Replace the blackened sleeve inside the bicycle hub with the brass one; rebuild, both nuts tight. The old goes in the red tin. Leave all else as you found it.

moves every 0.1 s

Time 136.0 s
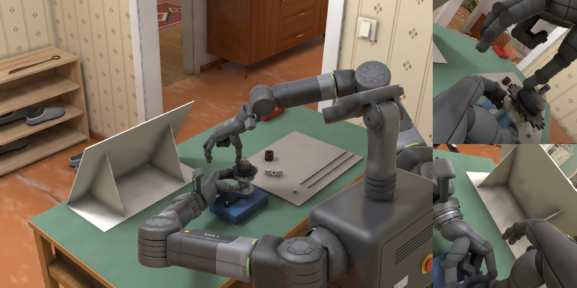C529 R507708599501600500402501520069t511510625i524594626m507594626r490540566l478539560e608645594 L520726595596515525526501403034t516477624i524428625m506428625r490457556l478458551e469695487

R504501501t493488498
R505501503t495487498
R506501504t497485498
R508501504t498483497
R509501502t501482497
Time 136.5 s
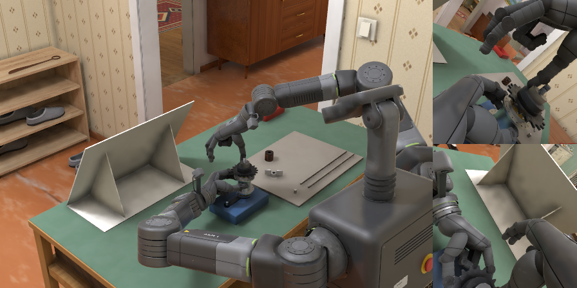C529 R509708601501600500402501520078t507502624i524594626m507594626r490540566l478539560e610646595 L520726595596515525526501403034t516477624i524428625m506428625r490457556l478458551e469695487

R507499500t504488498
R506498498t507493499
R506499498t506499500
R506499498t506503501
R505499497t506505501
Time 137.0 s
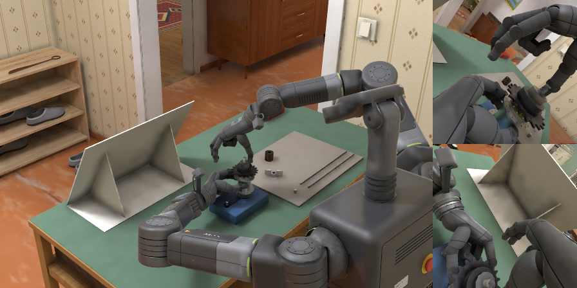C529 R512709601500600500402500519087t513492622i524594626m507594626r490540566l478539560e613646596 L520726595596515525526501403034t516477624i524428625m506428625r490457556l478458551e469695487

R505499495
R504499494t505504501
R503498494
R502499494t503503501
R501499493t502503500e498495497
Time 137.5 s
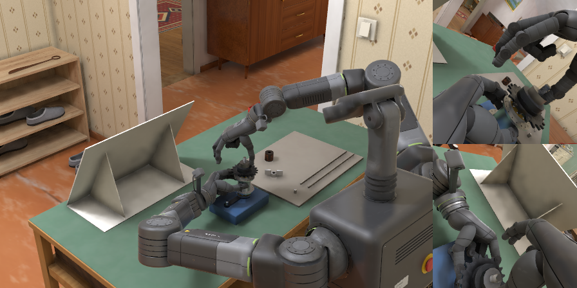C529 R514709598500600500402500519083t515496624i524594626m507594626r490540566l478539560e615645595 L520726595596515525526501403034t516477624i524428625m506428625r490457556l478458551e469695487

R500499493t502503500
R499499493t502503500
R497499493t503503501
R495498492t505504501
R494498492
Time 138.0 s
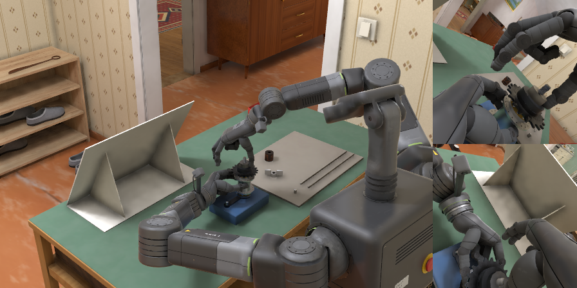C529 R513709595500600500402500519083t516496624i524594626m507594626r490540566l478539560e614643594 L520726595596515525526500403034t516477624i524428625m506428625r490457556l478458551e469695487

R494499495t505506501
R494499498t502506501
R494499498t501507501
R493499499t499508501
R494499501t497506501
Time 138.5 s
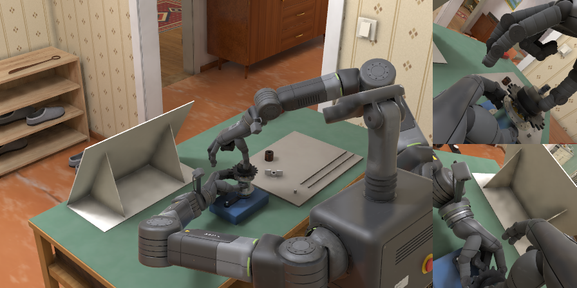C529 R510708594501600500402501520081t520498624i524594626m507594626r490540566l478539560e611643594 L520726595596515525526501403034t516477624i524428625m506428625r490457556l478458551e469695487

R495499502t496506501
R496499503t495507501
R495499504t493508501
R495499506t492510501
R497499508t491511501
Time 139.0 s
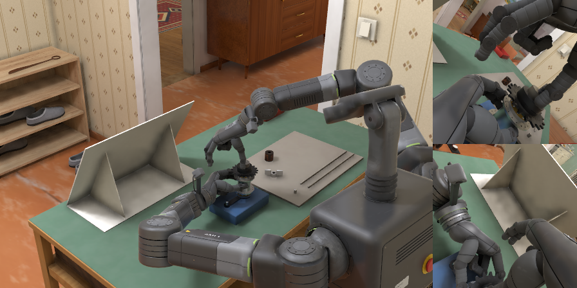C529 R508708595501600500402501520082t522497624i524594626m507594626r490540566l478539560e608644594 L520726595596515525526501403034t515477624i524428626m506428625r490457556l478458551e469695487

R501499499500500500500t489511500 L500498500
Rt487510500
R502499500t488508500
hold
Rt490505499
Rt490504499
R501500503501499501500t489503499
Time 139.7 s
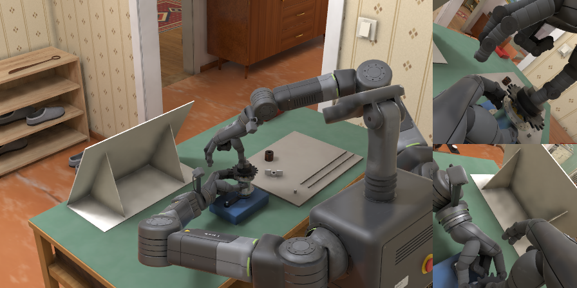C529 R508708594501600499402501521075t517505625i524594626m507594626r490540566l478539560e608644593 L520725595596515525526500403034t515477624i524428625m506428625r490457556l478458551e469694487

R501500505502499501500t489500499
R501500507t489500499
R501501509t488500499
R500501510501499501500t487500499
R500500511t485500499
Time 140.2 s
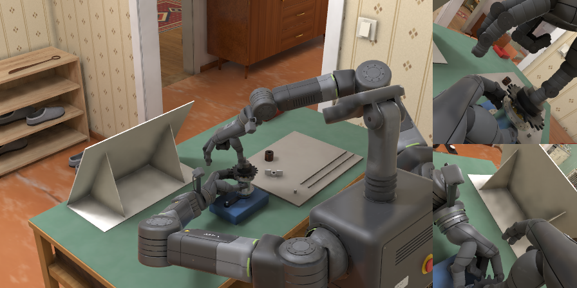C529 R506708595499600500402499521080t520500624i524594626m507594626r490540566l478539560e608644594 L520725595595515526526500403034t515477624i524428625m506428625r490457556l478458551e469694487

R501500512t483502499 Lt503463485
R501499501500500500500t481503499 L501498500500500500500
R501500499501499500500t478504498
Rt479504498
Rt482505498
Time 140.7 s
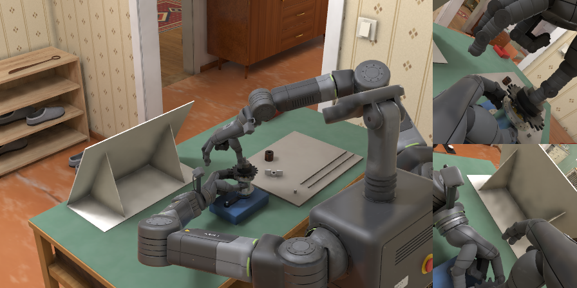C529 R506708595499600500403499522081t516498624i524594626m507594626r490540566l478539560e607644593 L520725595595515526526500403034t515477624i524428625m506428625r490457556l478458551e469694487

hold
Rt482506498
hold
R503500506501497500500
R503500509t482506498
R504500511t482507498
R504500513502498499500
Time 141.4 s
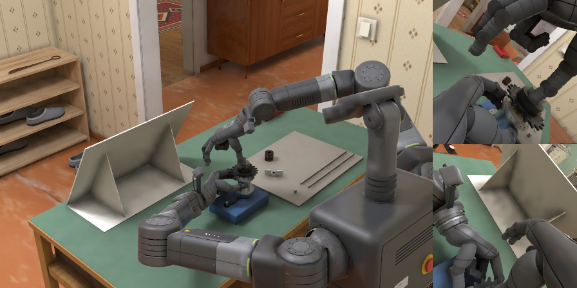C529 R506708595499600500402499522080t519499624i524594626m507594626r490540566l478539560e607644594 L520725594595515526526500403034t514477624i524428626m506428625r490457556l478458551e469694487

R505500514 Lt505463485
R504500514t477506498
R505501512t480499497
R504499505t499496500
R503498503t513495502
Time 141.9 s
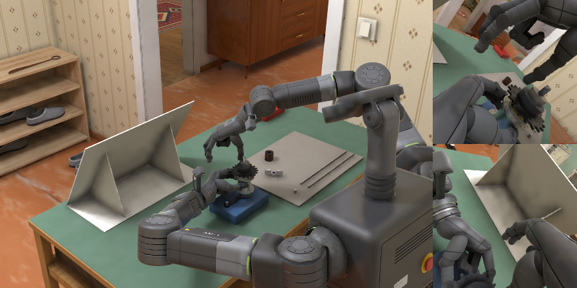C529 R507709601500600501402500520076t499504623i524594626m507594626r490540566l478539560e608646595 L520725595595515526526500403034t515477624i524428625m506428625r490457556l478458551e469694487

R503498503t516495502
R504499503t513497502 L501498499
R506499502t509497501
R507500500t508496500
R507500499t508494500
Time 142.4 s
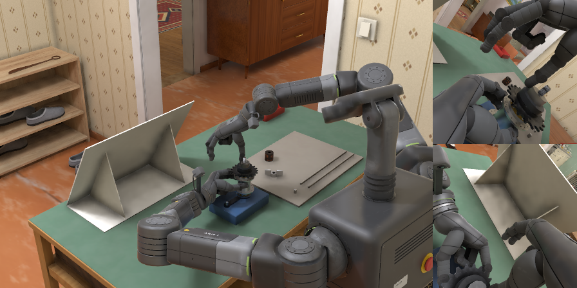C529 R509708603500600502402500519074t511505625i524594626m507594626r490540566l478539560e611647596 L520725595595515525526500403034t515477624i524428625m506428625r490457556l478458551e469694487

R507500498t508492499
R508500497t508490499
R508500496t509488498
R500499499500500500500t509485498 L501497499
R497498500
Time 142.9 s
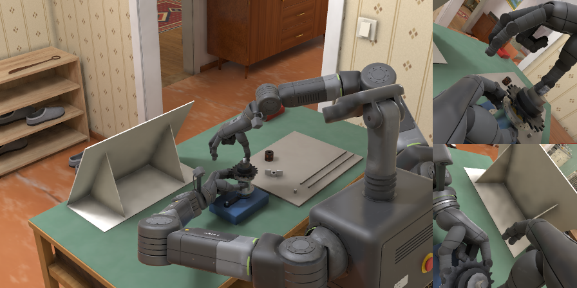C529 R511708603500600502402499519085t518494623i524594626m507594626r490540566l478539560e613647596 L520725595595516526526500403034t515477624i524428625m506428625r490457556l478458551e469694487

hold
R500499498t504500500
Rt503502501
Rt502503501
R501499498499501500500t502504501
R501500496t502505501
R502500495499501500500t502506501
R502499493t502506501
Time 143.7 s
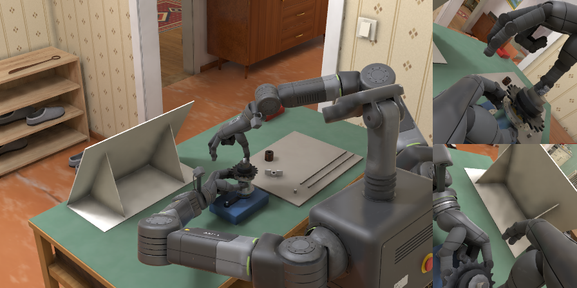C529 R511709603500600501402500519084t515496624i524594626m507594626r490540566l478539560e612647596 L520725595595515525526500403034t515477624i524428625m506428625r490457556l478458551e469694487

R502499492t503506501
R502499492499500500500
R503499491t507504501
R503500491t509503501
R503500491t511501501
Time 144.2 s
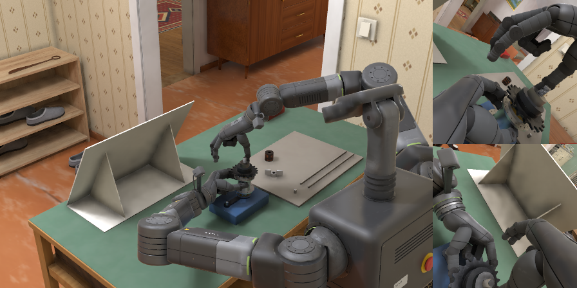C529 R512708601500600500402500519077t509502624i524594626m507594626r490540566l478539560e614647596 L520725595595515525526500403034t515477624i524428625m506428625r490457556l478458551e469694487

R503500490t513500500
R500499498500500500500t515498500 L500497498
R499499500500501500500t517496500
Rt517495500
R500499495t515496500
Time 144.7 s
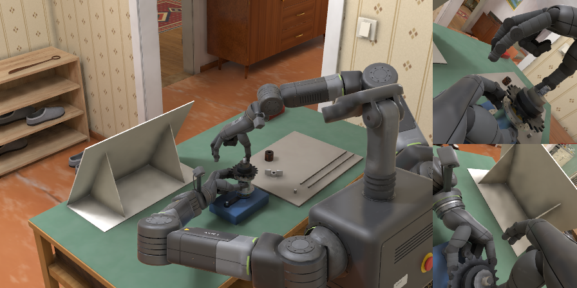C529 R513708601500600500402500518077t513502624i524594626m507594626r490540566l478539560e614647597 L520725595595515525526500403034t515477624i524428625m506428625r490457556l478458551e468694487

Rt515495500
Rt516495500
R500499495t509501500i500498500m500498500
R501499499499502500500t504508500i500493500m500492500
R503499503499501501500t502510500i500489500m500489500
R505498501500498501500t502511500i500489500m500488500
R507499496500495500500t501511500i500489500m500488500
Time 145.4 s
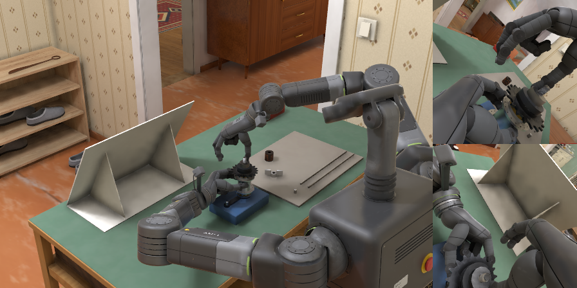C529 R513708602500600499402500518062t515508625i524585626m507585626r490540566l478539560e616649598 L520725595595516526526500403034t515477624i524428625m506428625r490457556l478458551e469694487

R508499491500493500500t500510500i500489500m500488500
R509499490500492500500t500508500i500495500m500494500
R509499489500492500500t502502500i500495500m500496500
R508499489500492500500t503498500m500498499
R507499488500492500500t505506499i499493499m499494498r500500499l501500499 Lt506463485i498521494
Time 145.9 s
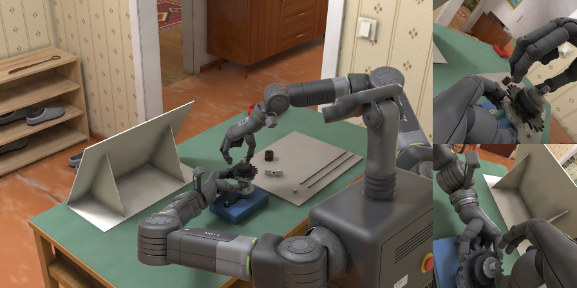C529 R518708599500600500400500503036t510522624i524573626m507572626r490540566l478539560e620651599 L520725595596515525526500403034t515477624i524428625m506428625r490457556l478458551e469694487

R507499487500492500500t506500501i500499500m500499500r500501500l501500500
R508498488500492500500t506503501
R509498489500493500500t506502501i500502500m500503501r500500501e507501501
R506498493500496500500t505503500
Rt500501500
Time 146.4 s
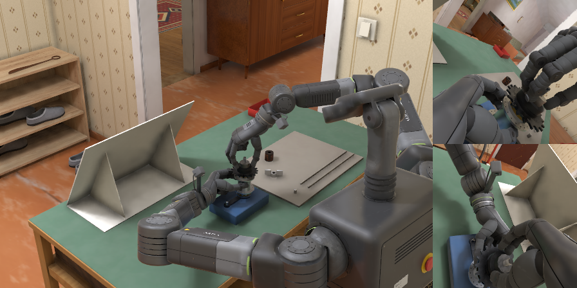C529 R522708594500600500400500490035t517522625i524572625m506572626r490540566l479539560e623652600 L520725595595515525526500403034t515477624i524428626m506428625r490457556l478458551e469694487

Rt499500500
Rt498499500
Rt499504500i500498500m500497500
Rt499506500i500496500m500494500
Ri500496500
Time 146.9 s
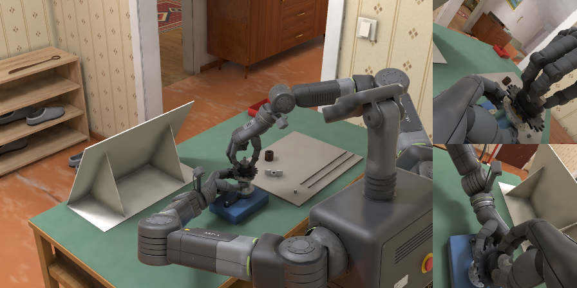C529 R522708594500600499400500490027t515526625i524569625m506568626r490540566l479539560e623652600 L520725595595515525526500403034t515477624i524428626m506428625r490457556l478458551e469694487

Rt500506500i500495500m500494500
Rt500501499i500495500m500499499
Ri500495500
Ri500495500m500500499
Ri500495500
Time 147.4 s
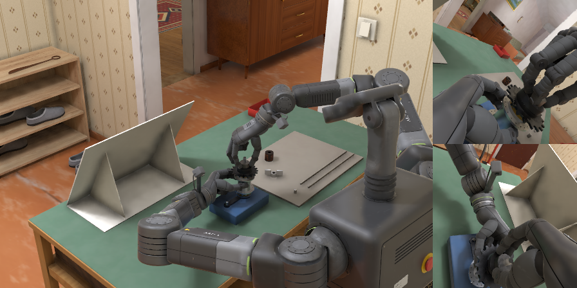C529 R522708594500600499400500490023t515527624i524562626m506567625r490540566l479539560e623652600 L520725595595515525526500403034t515477624i524428626m506428625r490457556l478458551e469694487

Rt500499500i500495500
Rt500501500i500499500
Rt501512497i499495498m500494498r500500498l500500499
Rt502523493i498490496m500489496r500500497l500500497
hold
Ri498490496r500500497l501500497
R500498499500501500500i498490496m499489496r500500497
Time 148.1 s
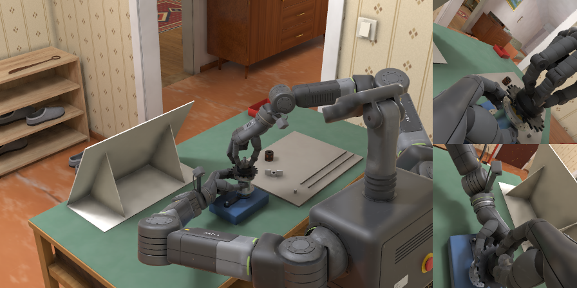C529 R522708594500600499400500490018t516530624i524559625m506566625r490540563l479539556e623652600 L520725595595515525526500403034t515477624i524428626m506428625r490457556l478458551e469694487

R501498501500508500500t501521493l501501498
R501498503500515500500r500500497l500500498
R501498504501518500500t502524491i498488496m500487495l500500498
R501498504501519500500t504527490i498487495m500486494r500501497l500500498
R501498504501520500500t505528489m499485494l500501498e496479489
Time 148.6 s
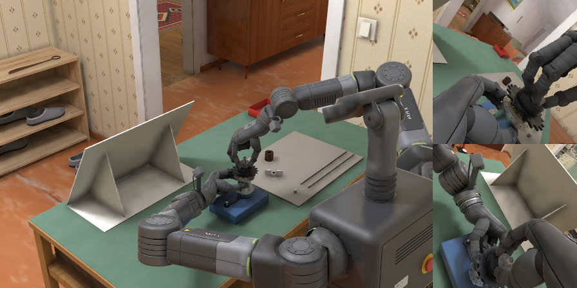C529 R521708594500600499402500517017t513530624i525558625m507566625r490540559l479540553e623647598 L520725595595515525526500403034t515477624i524428626m506428625r490457556l478458551e469694487

R501498504501519500500r500501498l500501498e494479488
R502498504501515500500t507529489r500501498
R502498504501511500500
R502498504501508500500t509529489m499484493r499501499l500501499
R502498504500508500500
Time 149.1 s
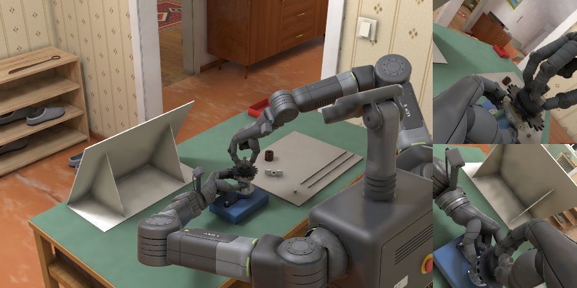C529 R521708594500600499407500537017t513530624i525558625m506567625r490542556l478541551e621640593 L520725595596515525526500403034t515477624i524428626m506428625r490457556l478458551e469694487

R502498503500508500500
R503498503501508500500t508528488r500502499
R503498503501512500500e495496497
R503498503501516500500e493498498
R503498503501515500500 Lt507463485
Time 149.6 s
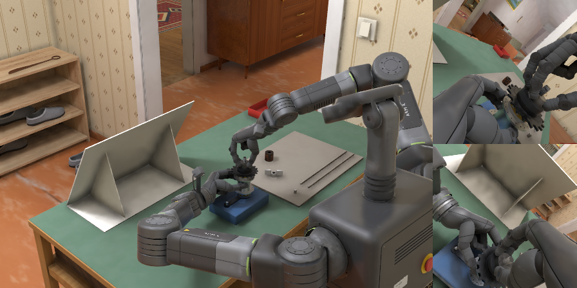C529 R521708594499600499416500555017t513531623i525558625m506567625r490543556l478542551e618638592 L520725595596515525526500403034t515477624i524428626m506428625r490457556l478458551e469694487

R503498503500511499500
R503498503500508499500
R503498503501507500500t509528489i496487495m499483493
R504498503501508500500
R504498503501508499500
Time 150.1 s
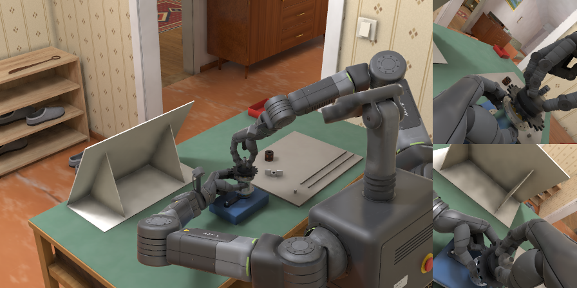C529 R521708594499600499423500564017t513530623i524558625m506567625r490543556l478542551e616636590 L520725595596515525526500403034t515477624i524428626m506428625r490457556l478458551e469694487

R502499500500499500500
hold
Rt511528488
hold
hold
R501499499500500500500
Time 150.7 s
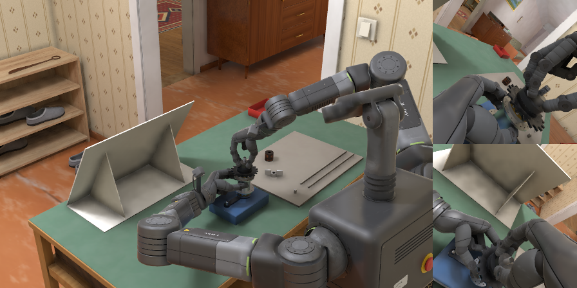C529 R521708594499600499422500563017t515531623i524558625m506567625r490543556l478542551e616636591 L520725595595515525526500403034t515477624i524428626m506428625r490457556l478458551e469694487

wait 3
Rt509526490
Rt504513496i498494498m500492497
Rt500499500i500501500m500500501
Rm500501500
Rt500499500i500501500m500502500
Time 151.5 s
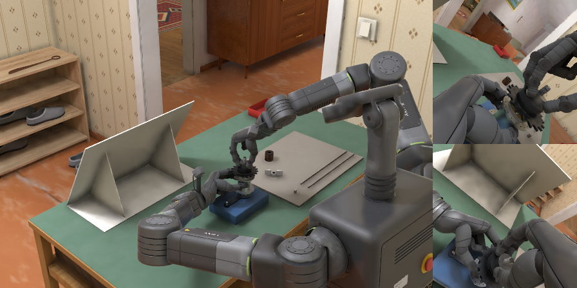C529 R521708594499600499422500562021t514528624i524560625m505568626r490543556l478542551e616637591 L520725595595515525526500403034t515477624i524428626m506428625r490457556l478458551e469694487

Rt501499500i500502500m500502500
Rt501497500i500503500m500503500
Rt501497500i500504500m500504500
Rm500504500
Rt500499500i500501500m500504500
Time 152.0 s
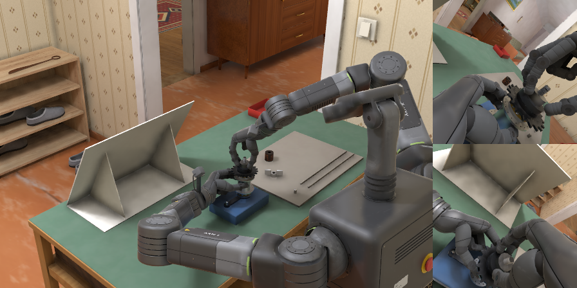C529 R521708594499600499422500563028t515525624i524565625m506572625r490543556l478542551e616636591 L520725595595515525526500403034t515477624i524428626m506428625r490457556l478458551e469694487

R501498499
R502486500500501500500
R503468501i500501500m500498500r500499501l500500501
R509463509501503500500i500504500m500495500r500498504l500498504
R518472522501507500500l500499503e518494498
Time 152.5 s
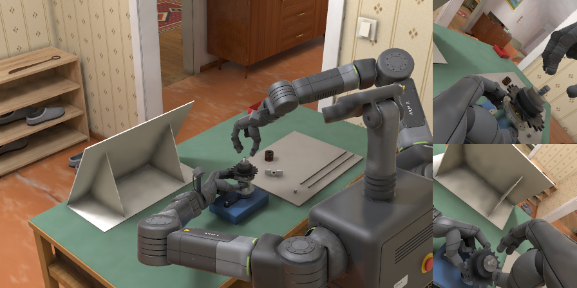C529 R523697597499600500424499566029t515525624i524566625m506571625r490542558l478540553e620634590 L520725595595515526526500403034t515477624i524428626m506428625r490457556l478458551e469694487

R526486533500510500500m501497500r500498506l501498505e522499501
R530496538500511500500t500500501r500500504l501500503e523507506
R531501539500510499500r500500504l500500503e523517512
R531503539500511499500r500500502l500500502e522519512
R530505539501512499500r500500502e520516509
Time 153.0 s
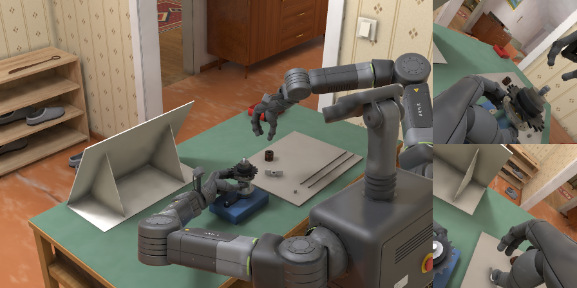C529 R539696618499600499439500579029t515525625i524568625m507569625r490541564l478540558e633639593 L520725595595515525526500403034t515477624i524428626m506428625r490457556l478458551e469694487

R530507538501512499500r500500502l501500501e518520510
R527516534501510500500l501500501
R521529526500507500500r500499501
R514540516500504500500e505525511
R507546507501502500500l500499501e501528512
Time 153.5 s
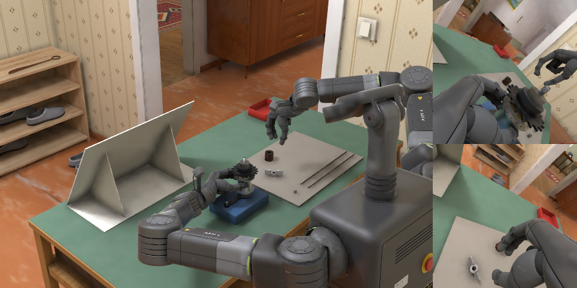C529 R550711633500600499451500587029t515525625i524568625m507569625r490540566l479540559e641650598 L520725595595515526526500403034t515477624i524428626m506428625r490457556l478458551e469694487

R503549501e497524510
R500548498e496524509
R500535497e497524508
R501516497
hold
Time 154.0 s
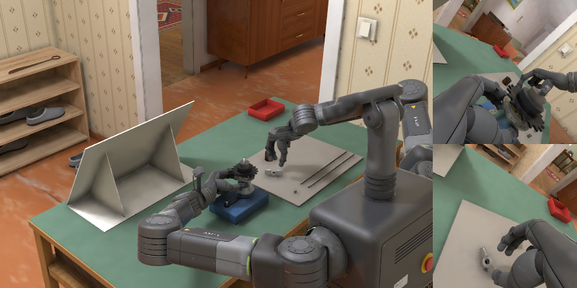C529 R551729633500600500451500587029t515525625i524568625m507569625r490540566l479539560e640662602 L520725595595515525526500403034t515477624i524428626m506428625r490457556l478458551e469694487

hold
R500498499
hold
hold
R500498499
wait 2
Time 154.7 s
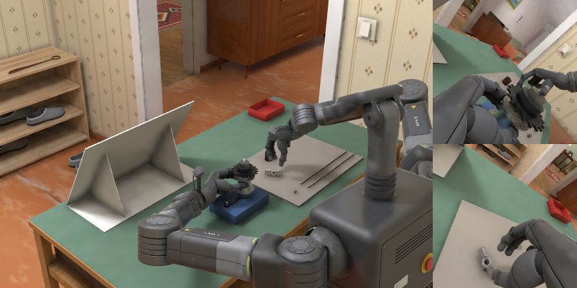C529 R551729633500600500451500587029t515525625i524568625m507569625r490540566l479539560e640662602 L520725595595515525526500403034t515477624i524428626m506428625r490457556l478458551e469694487

R500499499500501500500
R499502498500507500500
R498506498500513500500
R497507498500516500500
R498507498500516500500
